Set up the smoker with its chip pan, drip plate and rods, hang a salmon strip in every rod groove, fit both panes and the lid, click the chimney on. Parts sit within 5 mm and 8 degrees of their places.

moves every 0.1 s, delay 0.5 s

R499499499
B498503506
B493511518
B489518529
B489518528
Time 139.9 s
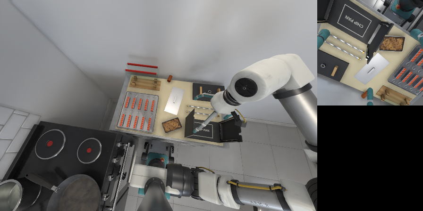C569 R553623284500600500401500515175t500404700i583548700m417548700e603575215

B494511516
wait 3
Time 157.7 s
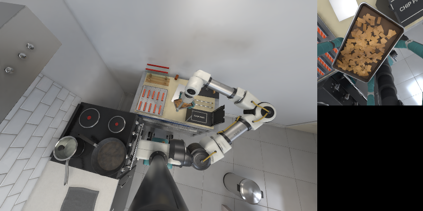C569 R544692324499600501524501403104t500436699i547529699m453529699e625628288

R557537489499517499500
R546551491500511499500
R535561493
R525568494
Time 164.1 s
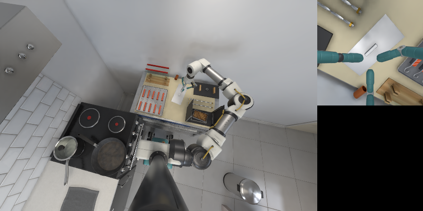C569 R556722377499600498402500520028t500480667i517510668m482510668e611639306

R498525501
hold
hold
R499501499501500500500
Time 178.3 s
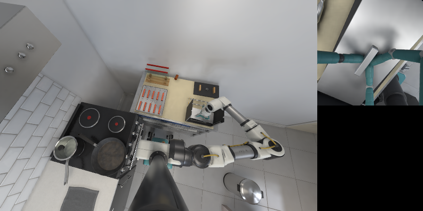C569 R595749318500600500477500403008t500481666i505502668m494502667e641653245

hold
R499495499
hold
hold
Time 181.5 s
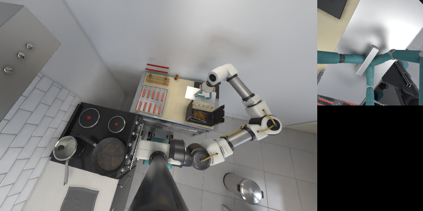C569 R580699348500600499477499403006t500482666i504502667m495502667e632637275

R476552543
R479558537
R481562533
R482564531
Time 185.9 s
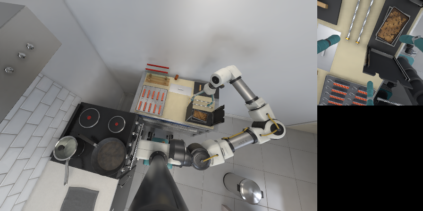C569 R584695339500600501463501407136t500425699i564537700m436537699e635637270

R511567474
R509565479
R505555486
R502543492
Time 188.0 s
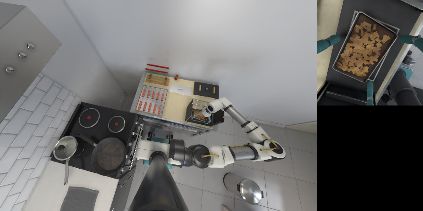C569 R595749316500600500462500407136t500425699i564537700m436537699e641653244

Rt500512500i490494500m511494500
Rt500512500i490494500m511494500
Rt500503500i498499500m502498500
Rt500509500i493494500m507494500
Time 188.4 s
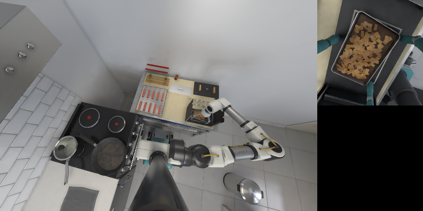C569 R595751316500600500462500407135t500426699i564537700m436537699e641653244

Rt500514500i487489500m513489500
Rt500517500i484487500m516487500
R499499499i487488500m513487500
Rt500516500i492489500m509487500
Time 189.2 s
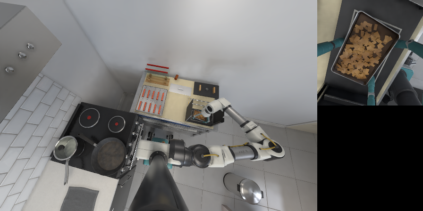C569 R595751316500600500462500407104t500437699i547530700m454531700e641653244

Ri496487499m505486499
R498497499500496500500
R498495498500493500500
R497495496500490500500i497487500m504487500
R497496495501489500500
R496498494501490500500
R497501495501492500500t500513501i497492500m503492500
Rt500504500i499497500m501497500
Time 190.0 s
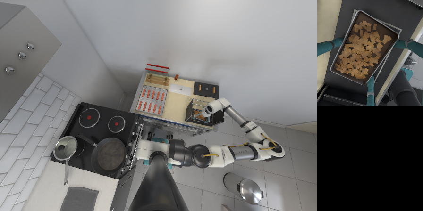C569 R595751316500600500464500407104t500435699i547529699m453529699e641653244

Rt500499500i501500500m499500500
Rt500499500i501501500m499501500
Rt500499500i502501500m498501500
Rt500499500i503501500m497501500
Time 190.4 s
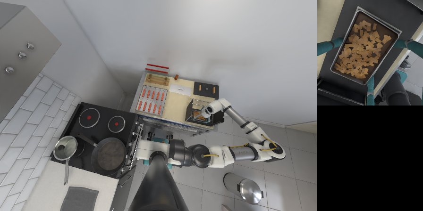C569 R595750315500600501474500403104t500435699i548528700m453529700e641653243

Rt500495500i507503500m493503500
Rt500493501i510505500m489505500
Rt500496501
Rt500501500
Rt500504500
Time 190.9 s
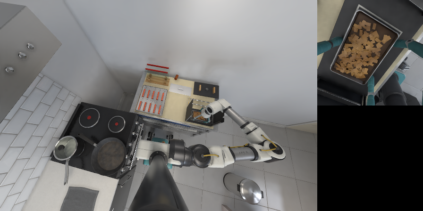C569 R594751315500600501477501403109t500432699i549530700m452530700e641653242

Rt500504500i501500500m499500500
hold
hold
R498488499t500496500i504502500m496502500
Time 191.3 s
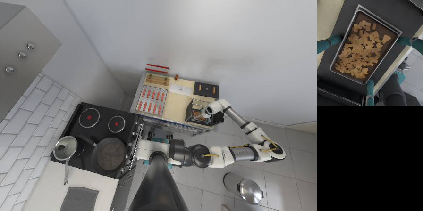C569 R594751315500600501477501403128t500426700i559535700m441535700e641653242

R498475499
R497461502
R496452504t500503500i498499500m502499500
R494444511t500509500i493496500m507495500
R491438517t500511500i491495500m509494500
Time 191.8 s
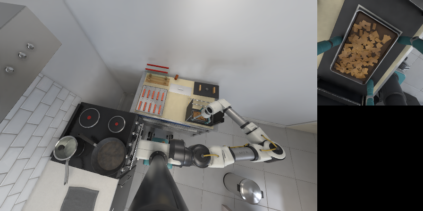C569 R594751315500600501477501403126t500431700i560535700m440535700e641653242

R488433521t500511500i491494500m509494500
R487430523499501499500t500511500i491494500m510495500
R486429524t500512500i491494500m510495500
R486429524t500512500i490495500m510494500
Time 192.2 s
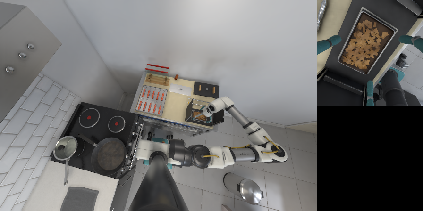C569 R594739316500600501477501403130t500429700i562536700m438536700e641652241

R484432528t500512499i490495500m510494500e492470534
R482437533t500512488i490494495m510494493e490467537
R478451541t500512478i490494485m510494483e485468545
R474469548500501500500t500512471i490494475m510494473e482478550
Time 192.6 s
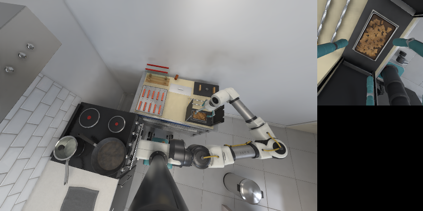C569 R591719322500600501477501403101t500444700i550528700m450529700e641649247

R472494553t500511481i490495474m509495476e479487553
R471515556t500511490i491495483m509495485e478496552
R472531555t500508498i492495493m509495495e477503550
R473540553t500504499i500500498m500500498e477507546
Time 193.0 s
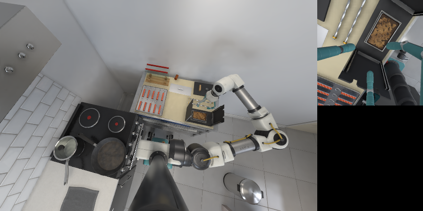C569 R586699331500600501476501403068t500461692i536521697m465520696e638641259

R473545551t500505498i497498498m502499498
R474547550501501500500t500501500i498499500m502499500
R474548550t500501499i496498499m504498499
R474548550t500504499i494497498m507496498
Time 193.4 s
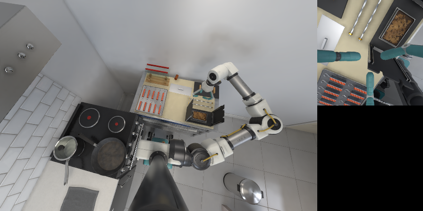C569 R579696348500600500475500403038t500476668i523513668m477513668e632635276

R474548550t500499501i499499501m501499501
R474548550i500500501
R474548549
R474548547m499501500
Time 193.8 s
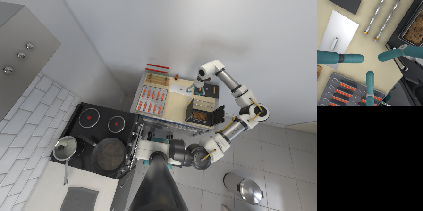C569 R571710364500600499475499403030t500481667i519511667m481511667e624637291

R478551541
R482552534
R488548522
R493538512
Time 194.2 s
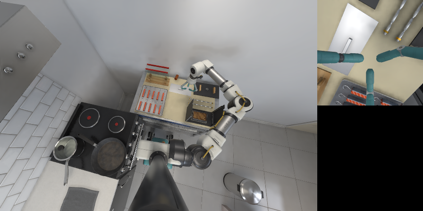C569 R563726380500600499474499403027t500480668i517510667m483510668e614644304

R496524504
hold
hold
hold
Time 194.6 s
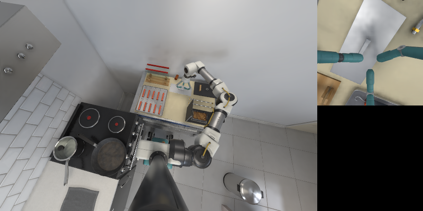C569 R557742392500600499474499403028t500480668i517510667m482510667e602652315

hold
hold
R499510498500501500500
R499521498
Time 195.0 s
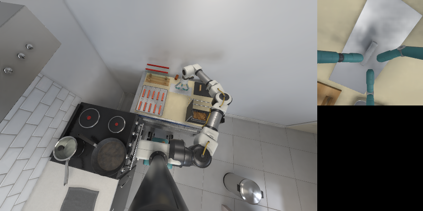C569 R556750394500600500474500403028t500480668i517510667m482510667e598658317

R499528498
R499527499
R499518499
hold
hold
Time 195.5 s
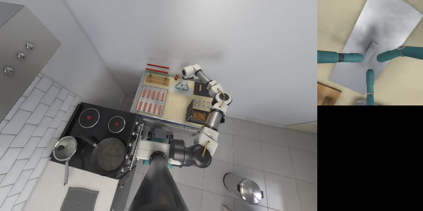C569 R556751395500600500474500403028t500480668i517510667m482510667e598658318

Rt500503500i498499500m502498500
Rt500505500i496498500m504497500
Rt500505500
Rt500505500i496498500m504498500
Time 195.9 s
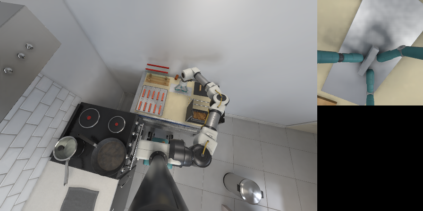C569 R556759394500600500474500404028t500480668i517510667m482510667e596662318

Rt500500499i496497500m504498500
Ri496497500m504498500
Rt500499500i501500500m504497500
Rm504497500
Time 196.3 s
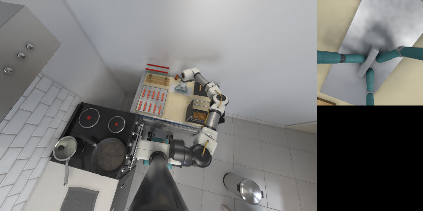C569 R556760394500600500474500404021t500483668i515509667m485508667e596663318

Rm504497500
Rm505497499
Rt500500499m505497499
Rm505496499
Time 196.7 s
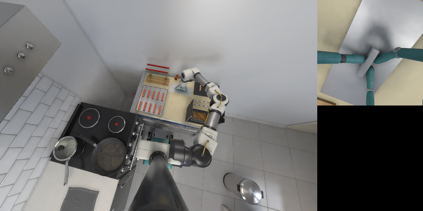C569 R556760394500600500474500404015t500483667i511506667m489506668e596663318

Rt500502499i499500500m501498499
Rt500506497i495497497m504496496
Rt500510495i491495495m507494493
R498498499t500511494i490494494m510492492
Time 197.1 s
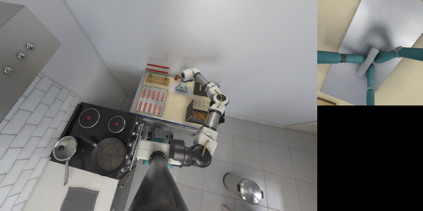C569 R556760394500600500474500404015t500483668i513508667m493505668e596663318

Rm509492493
Rt500511495i494495497
hold
Rt500510495m508491494
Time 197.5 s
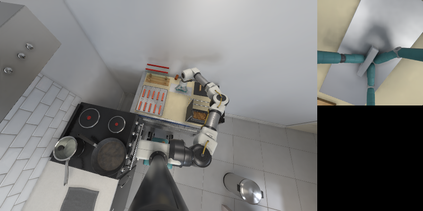C569 R556760394500600500474500404011t500483667i510506666m495505668e596663318

hold
hold
hold
hold
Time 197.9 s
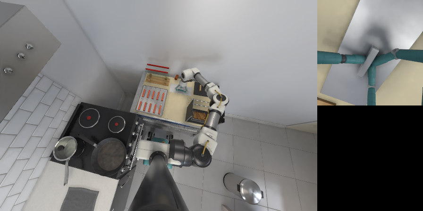C569 R556760394500600500474500404008t500485667i507505665m497505667e596663318

R500498499
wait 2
R499486499
R500474498
R502458493
R506449485e519472490
R511442475
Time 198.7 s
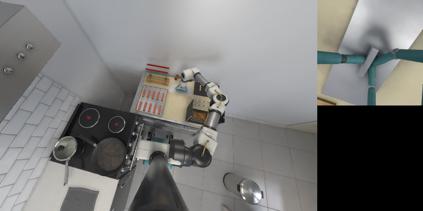C569 R556760394500600500474500404008t500485667i507505665m497505667e596663318

R515440468
R517439462
R518440460499499500500
R519439460
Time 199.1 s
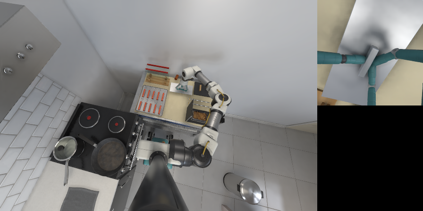C569 R557753393500600500474500404007t500485666i508505666m498505667e598660317

R519440460i493495495m507490493
R519440460
R519441458
R520444456
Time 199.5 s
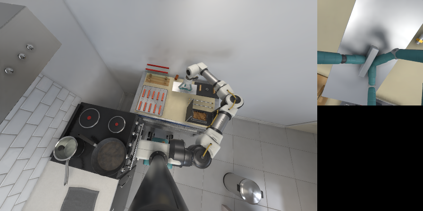C569 R562735384500600501474501404007t500485666i508505666m498505667e608650310

R522448452499499499500e527481458
R525456448
R527464443
R529475439499499500500
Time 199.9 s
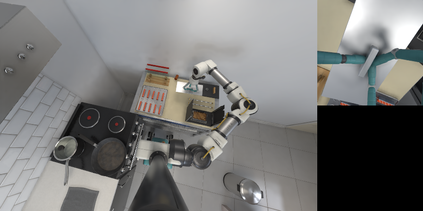C569 R568717372500600500474500403007t500485666i508505666m498505667e618642300

R531485437
R531496435
R531503435
R529509437500499500500
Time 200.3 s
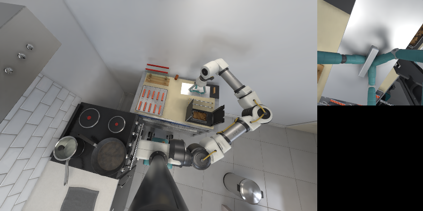C569 R575701358500600500475501403007t500485666i508505666m498505667e626636288

R527510441
R522510451m507489493
R517507463
R510504478
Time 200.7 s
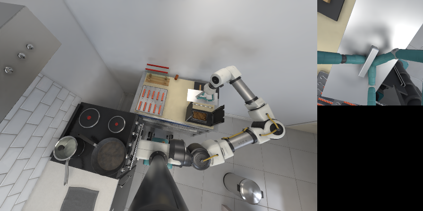C569 R585697339500600500476500403007t500485666i508505666m498505667e635637270

R504501489
hold
hold
hold
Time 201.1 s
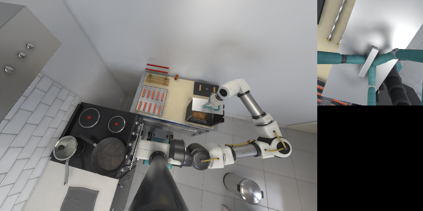C569 R593701322500600501476501403007t500485666i508505666m498505667e640643250

R497501498494503501500
R497506498489506502500
R497516498489506502500
R498525499
R498531498
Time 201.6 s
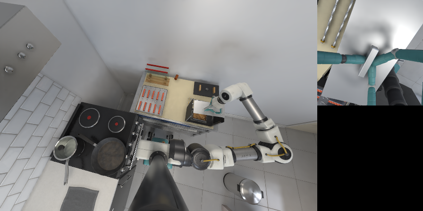C569 R595702318500600500477500403007t500485666i508505666m497505667e641645243

R498534497
R498540498m507488492
R498546499e502507496
R499555500e501508497
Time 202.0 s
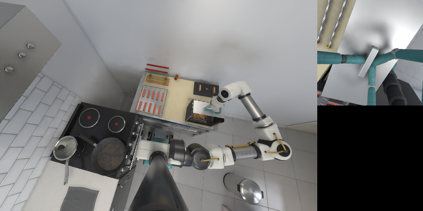C569 R595704317498600492473492404007t500485666i508505666m497505667e640645247

R499560499e501508500
R499560499
R499554499
R499542499
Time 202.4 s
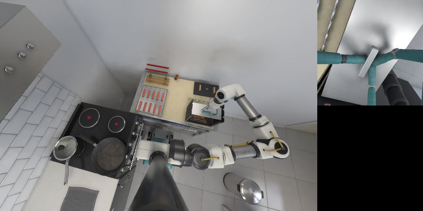C569 R594715316498599489471489405007t500485666i508505666m497505667e640647248

R498531498
R498523498
R499519499t500507497i495497497m506492495
R499513499t500502499i498499499m502497498
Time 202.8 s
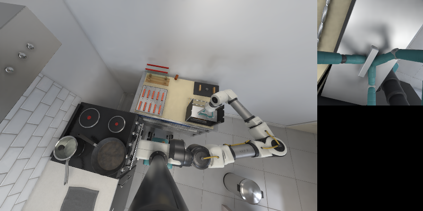C569 R595733317498599489471489405007t500485666i507505666m497505667e640649248

R499507499t500499500i501500500m499500500
Rt500499500i501501500m499501500
Rt500498500i502501500m498501500
Rt500497500i502501500m498501500
